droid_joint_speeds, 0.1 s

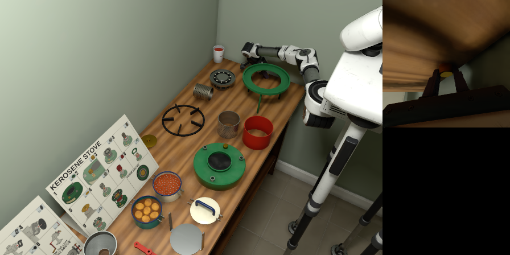R joints 70 89 -114 59 74 -90 -50, 623 -519 820, -42 -38 -83, 67 -74 0, 29. Torso joints 666. Base. Camera 179 1006 2042, 36 -57 -74, -85 -53 -1

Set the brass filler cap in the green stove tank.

[-0.09, 0.17, 0.14, 0.09, 0.09, -0.23, 0.04, 1.00, 0.001, 0.000, 0.000, 0.00]
